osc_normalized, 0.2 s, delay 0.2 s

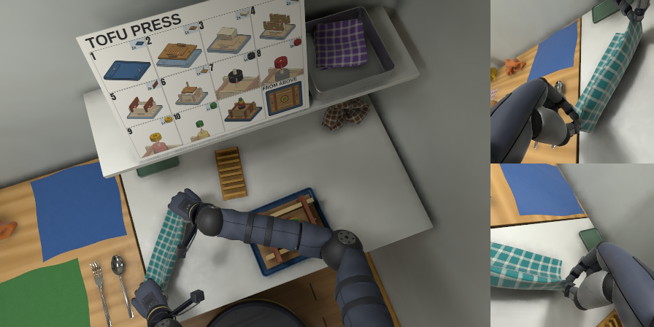R 581 11 83, 0 0 -100, 85 53 0, 0, tips 16 40 123, 16 54 124, 7 45 63, -10 43 56, -22 42 51. L 405 147 83, 2 1 -100, -93 -36 -2, 0, tips 15 -40 123, 17 -54 124, 7 -45 63, -10 -43 56, -22 -42 51. Base. Camera 347 -74 1180, 27 -12 -96, -38 -93 1

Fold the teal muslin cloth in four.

[-0.045, -0.052, -0.050, 0.001, -0.001, -0.015, 0.99, 0.000, 0.000, 0.000, 0.000, 0.000, 0.000, 0.000, 0.000, 0.000, 0.000, 0.000, 0.000, 0.000, 0.000, 0.000, -0.044, -0.052, -0.055, 0.012, -0.007, 0.015, 1.00, 0.000, 0.000, 0.000, 0.000, 0.000, 0.000, 0.000, 0.000, 0.000, 0.000, 0.000, 0.000, 0.000, 0.000, 0.000, 0.000, 0.000, 0.000]
